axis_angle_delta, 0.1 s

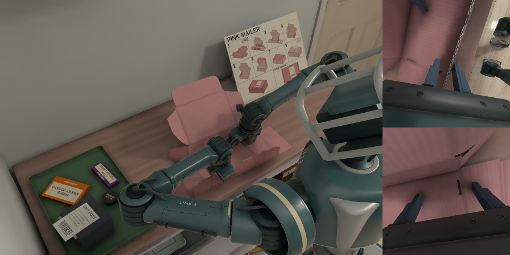R 474 -69 17, 26 -2 -96, -7 -100 0, 100. L 385 97 59, 27 -26 -93, -96 -2 -27, 25. Base. Camera -245 635 1021, 61 -41 -68, -56 -83 0

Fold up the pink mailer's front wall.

right position: -0.1 -0.1 -2.4; rotation: -0.02 0.95 0.32 1.0; gripper: 10.0
left position: -0.2 1.1 -2.3; rotation: 0.28 0.93 -0.23 7.9; gripper: 2.0
base: 0.0 0.0 0.0
